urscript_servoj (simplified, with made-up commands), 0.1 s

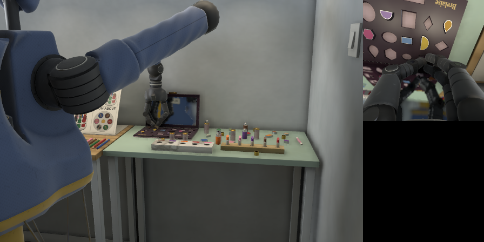R joints 112 14 -115 92 -69 20 55, 797 31 41, 0 1 -100, -38 92 1, 0, tips 0 -11 176, 15 13 177, -15 11 177. Torso joints 488. Base. Camera -599 -966 459, 83 51 -24, 52 -86 -1
servoj([1.9526, 0.2390, -2.0125, 1.6130, -1.1985, 0.3568, 0.9674])
rq_move(254)
set_thumb([0.000, -0.011, 0.176])
set_index([0.015, 0.013, 0.177])
set_middle([-0.015, 0.011, 0.177])
set_torso([0.488])
set_base([0.000, 0.000, 0.0000])

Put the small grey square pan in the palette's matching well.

servoj([1.9560, 0.2396, -2.0107, 1.6114, -1.2021, 0.3611, 0.9651])
rq_move(255)
set_thumb([0.000, -0.001, 0.171])
set_index([0.015, 0.006, 0.175])
set_middle([-0.015, 0.005, 0.175])
